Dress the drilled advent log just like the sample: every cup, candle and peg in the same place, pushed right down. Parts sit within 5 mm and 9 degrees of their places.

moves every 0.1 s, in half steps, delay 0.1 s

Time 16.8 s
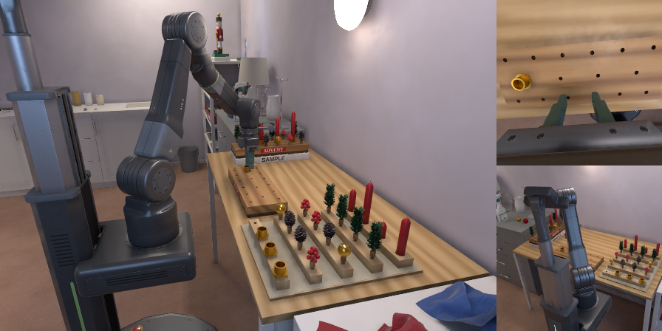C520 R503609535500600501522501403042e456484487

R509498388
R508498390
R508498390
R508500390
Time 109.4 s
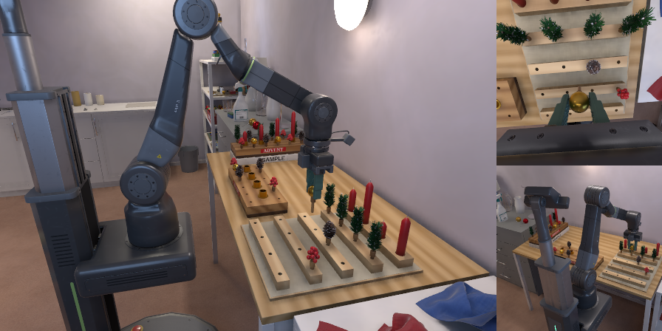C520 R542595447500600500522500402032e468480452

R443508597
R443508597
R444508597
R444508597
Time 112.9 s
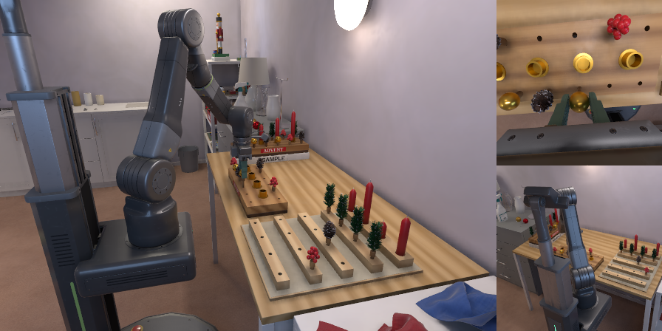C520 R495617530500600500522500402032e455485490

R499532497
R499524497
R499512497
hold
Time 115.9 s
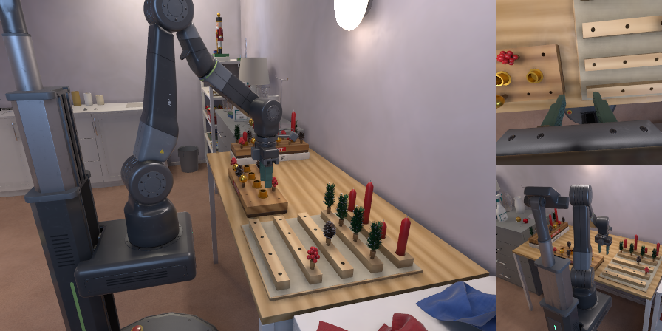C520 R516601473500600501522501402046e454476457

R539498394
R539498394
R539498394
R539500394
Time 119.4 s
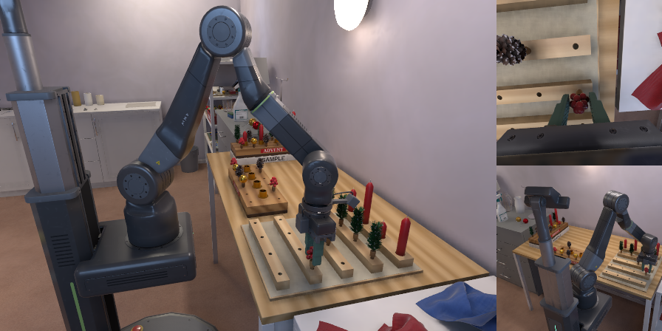C520 R540623409499600500522501402032e489491435

R499496502
R497484501
R497468501
R497450501
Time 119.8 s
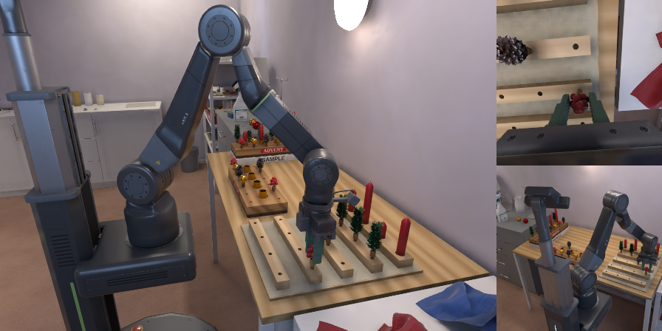C520 R540620409499600500522501402032e487490436

R498438504
R489432521
R480434544
R470450570
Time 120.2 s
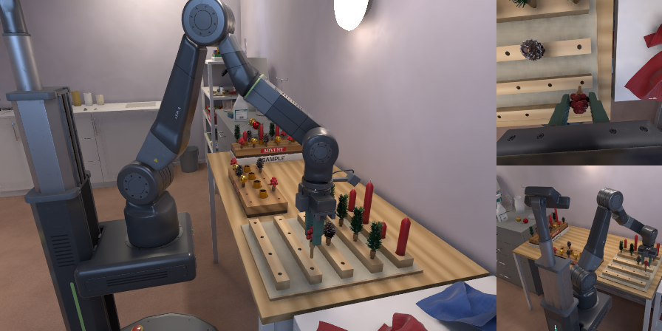C520 R538606414500600500522500402032e476483439

R464470589
R461486601
R460496603
R458500602
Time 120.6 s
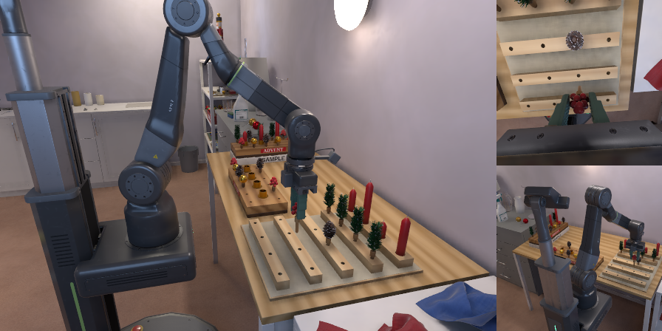C520 R530602434500600500522500402032e465479448

R459500600
R459498600
R458498602
R460498603
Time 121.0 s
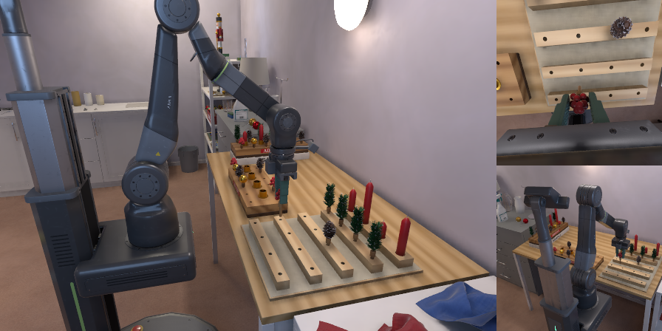C520 R522602456500600500522500402032e457477454

R460500603
R461500601
R461500601
R461498601
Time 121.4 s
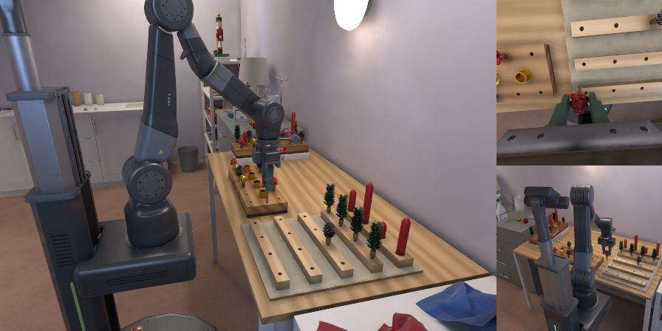C520 R513602477500600500522500402032e452476459

R460498603
R460500603
R462502602
R465510592
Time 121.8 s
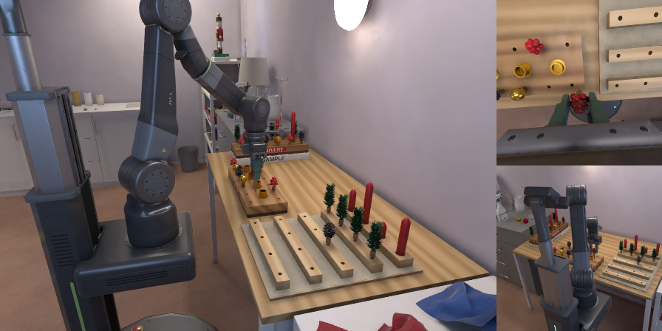C520 R505602499500600499522500402032e450477466

R469520580
R477532564
R484538546
R490536524
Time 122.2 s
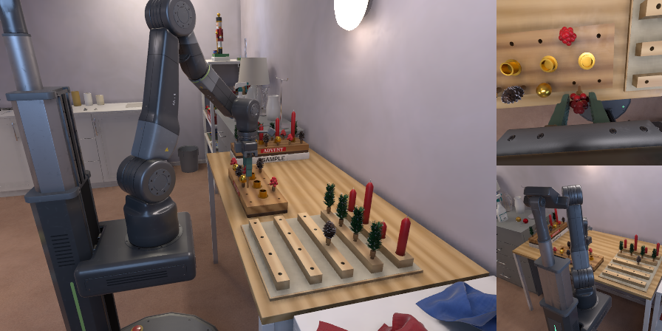C520 R499608513500600500522500402032e452479475

R496526509
R499514502
hold
R499500497501500498500
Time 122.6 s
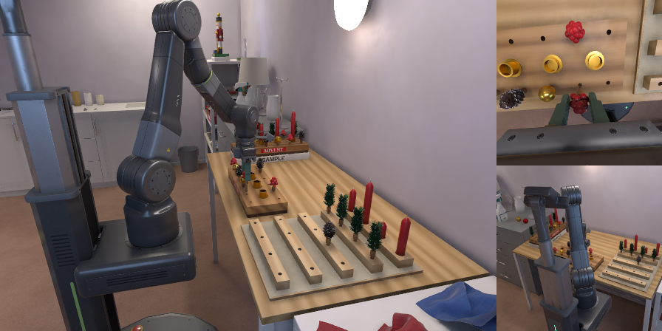C520 R499612515499600500522500402032e454481479

hold
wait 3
R501498498
R502498496
hold
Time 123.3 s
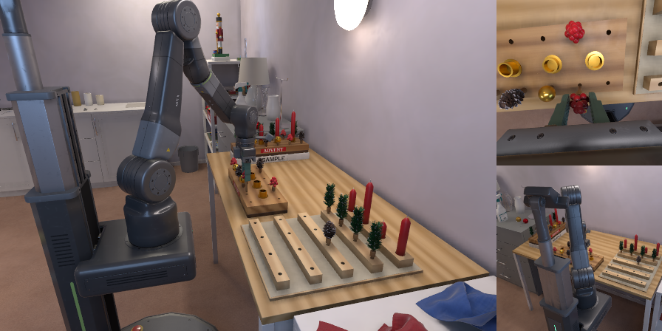C520 R499612514500600500522500402032e453481478

R499500497
hold
hold
R498506499
R498512499
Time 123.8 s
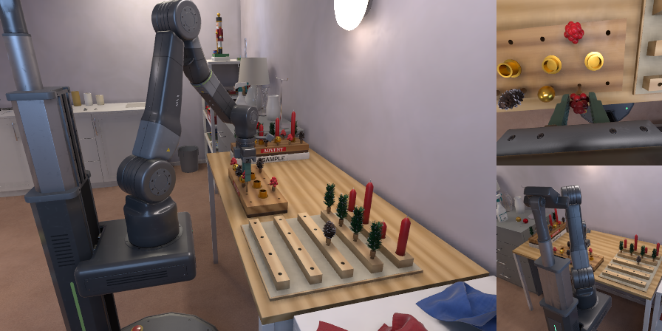C520 R499612514500600500522500402032e454481479

R500518500
R500522500
R500528500
R498532499
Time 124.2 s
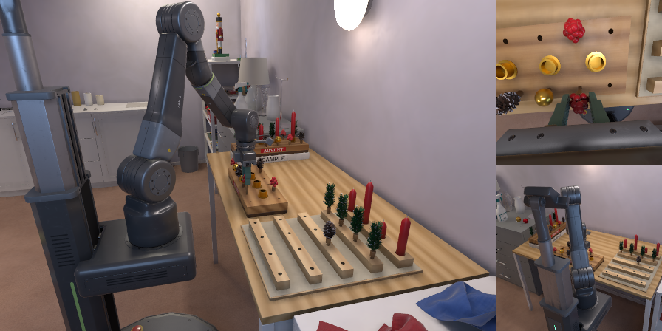C520 R499617514500600500522500402032e456482482

R498532499
R500526500
R501514498
hold
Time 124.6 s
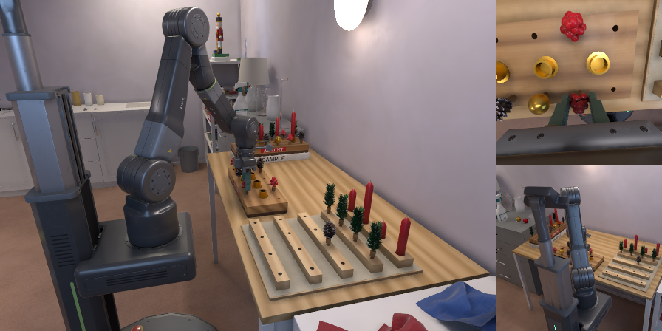C520 R499621514500600500522500402032e459484486

R498504499
hold
R498504499500500500514
R498502499
R498500499
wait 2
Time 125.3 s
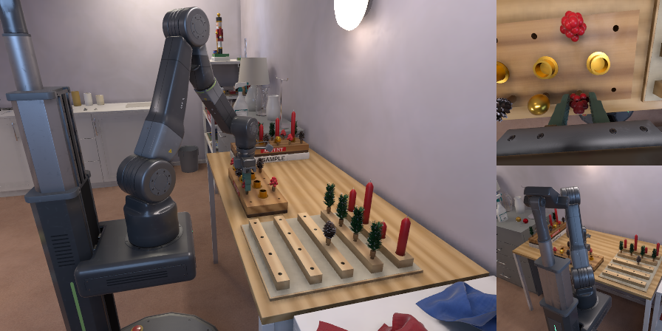C520 R499622514500600500522500402045e458485486

hold
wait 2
R501484498
R501468498
R499450497
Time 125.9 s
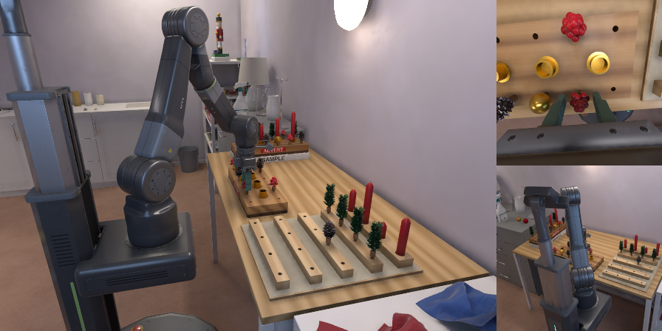C520 R499619514500600500522500402046e457483483

R500438496
R511432483
R524432465
R540448442
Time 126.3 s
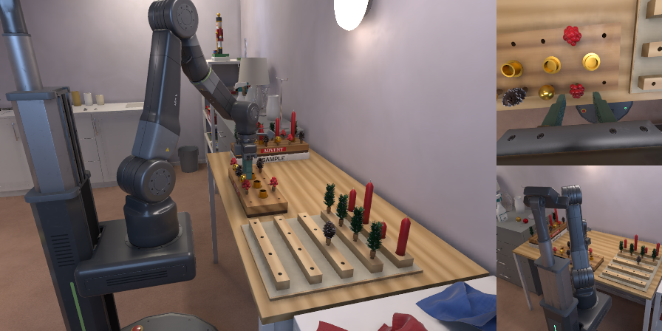C520 R501605511500600500522500402046e451478473

R554468424
R561484414
R562494412
R560498411
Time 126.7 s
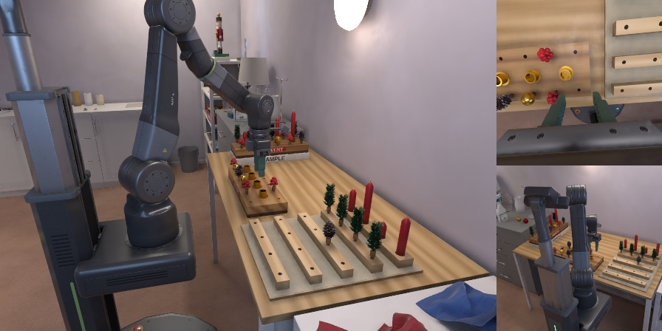C520 R513600494500600501522501402046e453477465

R563498411
R563498411
R563500411
R562500412
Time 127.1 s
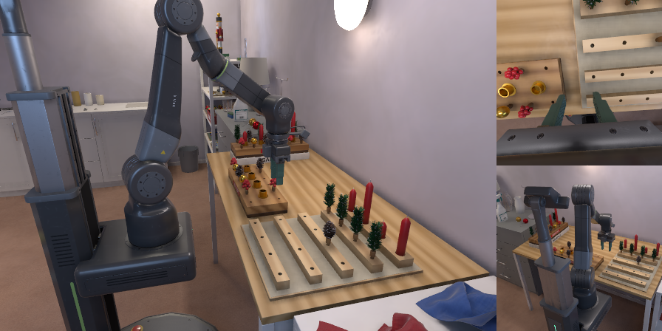C520 R527600475500600501522501402046e460478460

R562498412
R562498412
R562498412
R562498412
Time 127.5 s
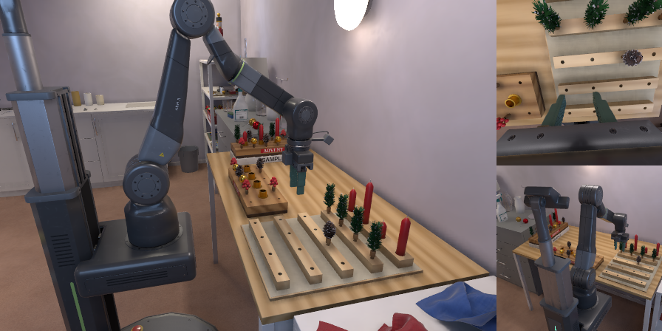C520 R540599457500600501522501402046e469481456

R561500414
R556510420
R548520430
R535530448
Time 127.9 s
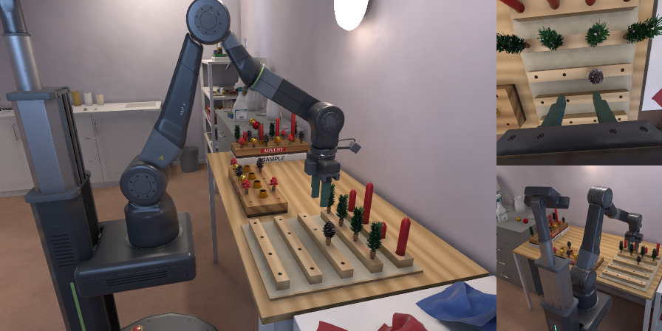C520 R552601440500600501522501402046e480485450

R525536463
R513534479
R504526491
R498512499
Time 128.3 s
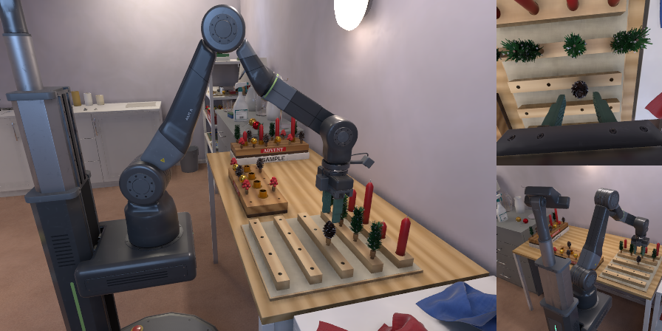C520 R556609434500600501522501402046e487489448

hold
R497500501
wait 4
R496498503
hold
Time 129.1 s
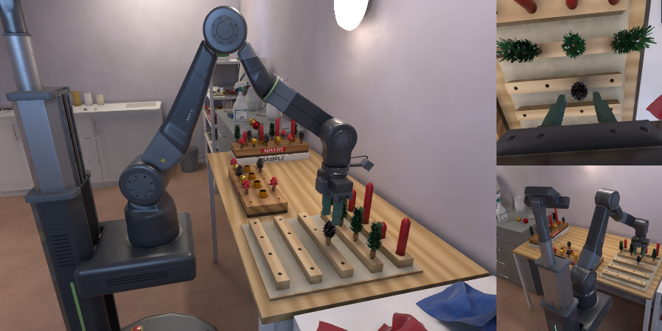C520 R556609434500600500522500402046e488489448

R499498502
hold
hold
R498510499
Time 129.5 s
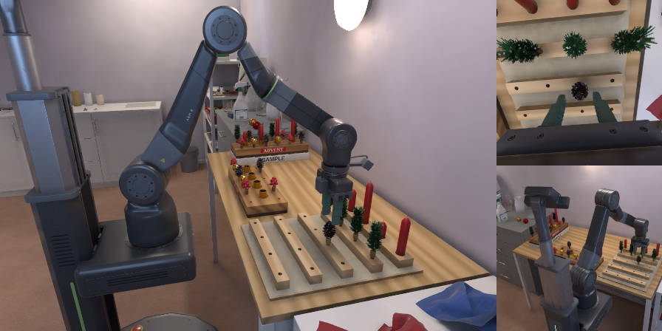C520 R556609434500600500522500402046e488489448

R498522499500500500497
R498532499
R498536499
R497538501500500500497
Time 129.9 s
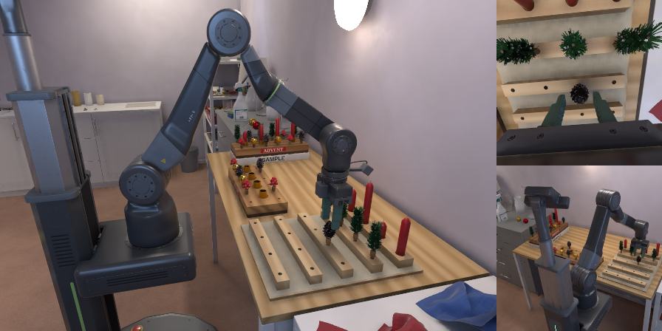C520 R556615434500600500522500402043e492492448

R497536501
R497526501500500500497
R498516499
R500506500500500500497
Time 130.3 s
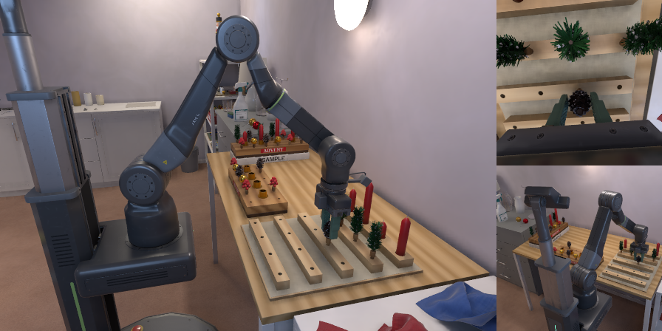C520 R556622434500600500522500402037e495495448

hold
R497498501500500500497
hold
hold
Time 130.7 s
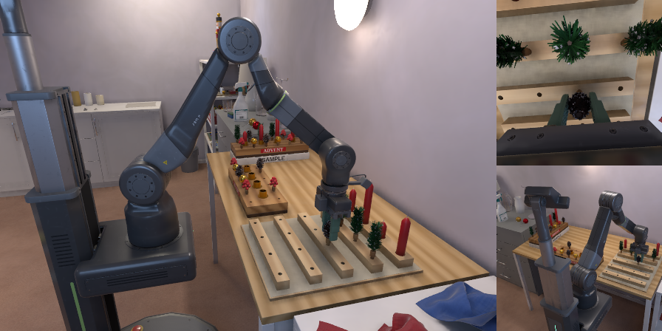C520 R556622434499600500522501402033e496495448

hold
R500486500499500497497
R500470500
R497452501500500500500
R496440503
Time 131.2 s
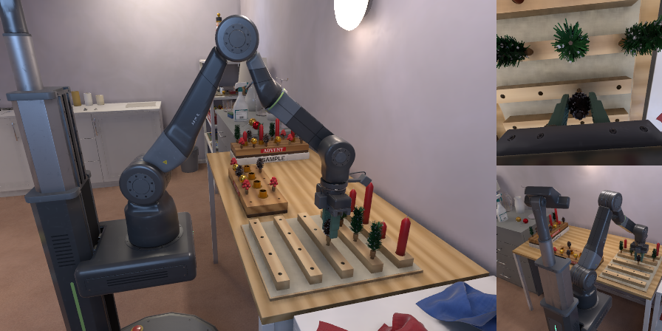C520 R556618434500600500522500402032e492492448

R487432513
R473434531
R454448551
R441466569
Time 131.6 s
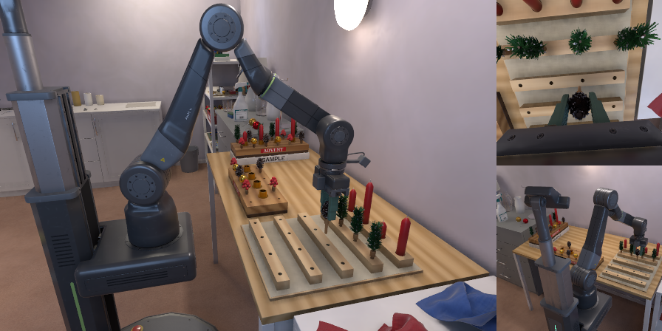C520 R553605439500600500522500402032e480485450

R435484577
R432494578
R432498578
R432498578
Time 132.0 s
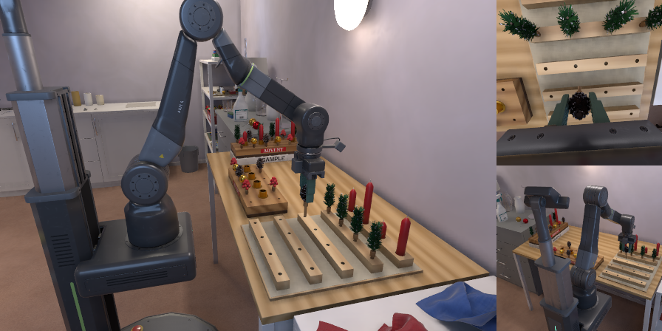C520 R539601455500600500522500402032e468480456

R434498579
R432498578
R432498578
R434498579
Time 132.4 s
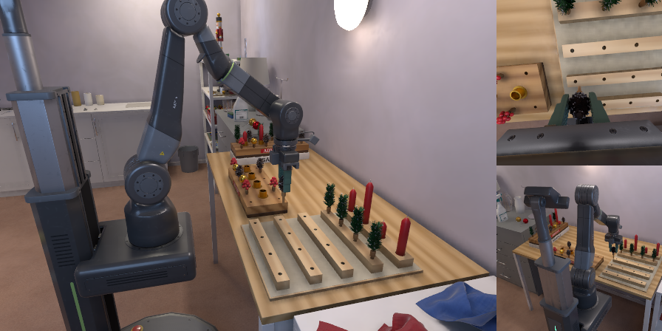C520 R524601472500600500522500402032e458478460

R434498579
R435500577
R438510570
R446520563
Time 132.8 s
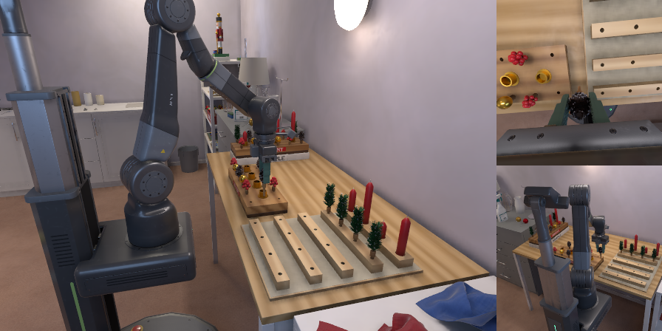C520 R510601488500600500522499402032e451476463

R461532547
R472538533
R485534517
R492526507
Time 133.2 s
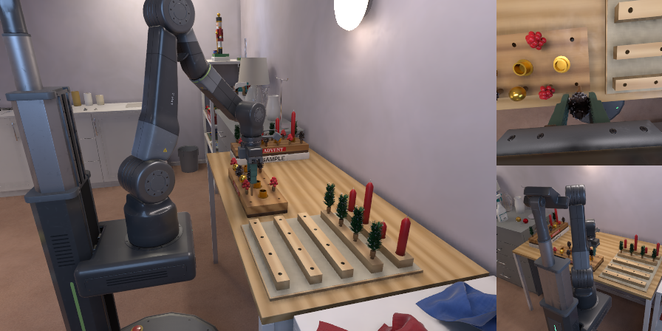C520 R502609498500600500522500402032e453478469

hold
R500504500
hold
hold
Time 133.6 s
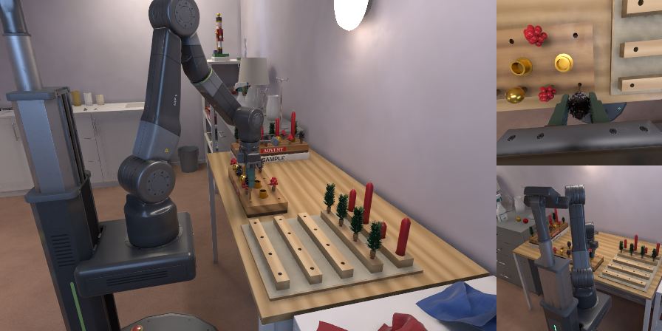C520 R502611498500600500522500402032e454478471

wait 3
R501500498
hold
hold
R499498497
hold
R499502497
